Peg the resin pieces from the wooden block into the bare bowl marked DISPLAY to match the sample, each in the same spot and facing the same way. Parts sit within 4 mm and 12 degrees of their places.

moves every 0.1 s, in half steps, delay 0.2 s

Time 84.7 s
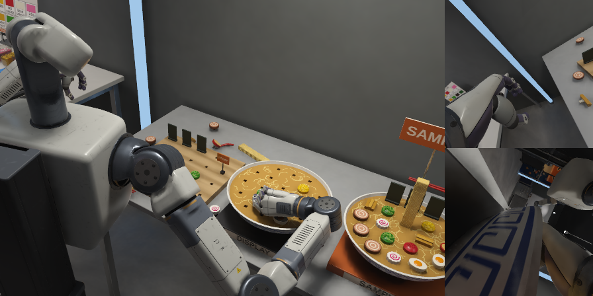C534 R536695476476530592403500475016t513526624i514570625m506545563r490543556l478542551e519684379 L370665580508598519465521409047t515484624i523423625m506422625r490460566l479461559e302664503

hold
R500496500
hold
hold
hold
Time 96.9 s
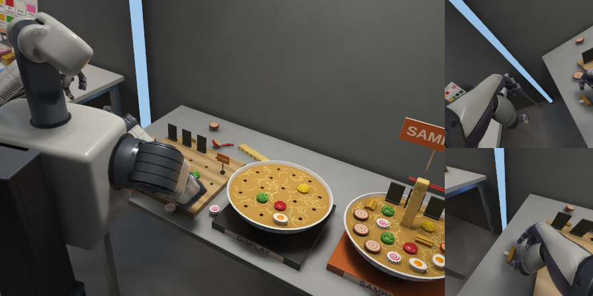C534 R413714570456586524547500588026t515518625i515575625m506543574r490540566l479539559e478692477 L370665580508598519465521409047t515484624i523423625m506422625r490460566l479461559e302664503

R489534506e505492509
R492530506e504492507
R493528504e500496503
R493524504e498496504
R494514502e501496504
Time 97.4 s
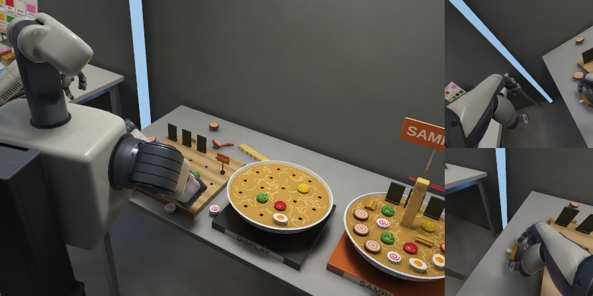C534 R411720571456586524547500588032t515514625i515579625m506543574r490540566l479539559e478691478 L370665580507598519465521409047t515484624i523423625m506422625r490460566l479461559e302664503

Re501498502
R500500500
hold
hold
Rt500506500i500495500
hold
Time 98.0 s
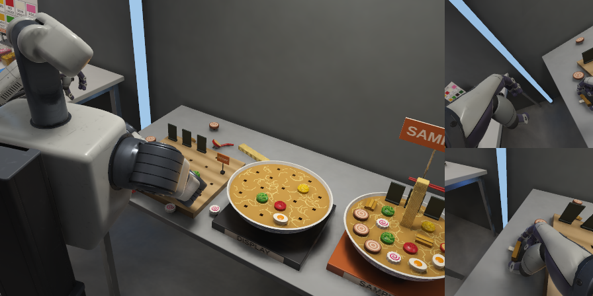C534 R410724572456586524547500588032t515514625i515579625m506543574r490540566l479539559e478690478 L370665580508598519465521409047t515484624i523423625m506422625r490460566l479461559e302664503

Rt500506500
Rt500505500i500496500
Rt500499500i500501500
Rt500511498i501489498m500500499r500500499l500501499
Rt502522494i503478494m500500497r500500497l501500498
Rt503531490i504470491l501500497
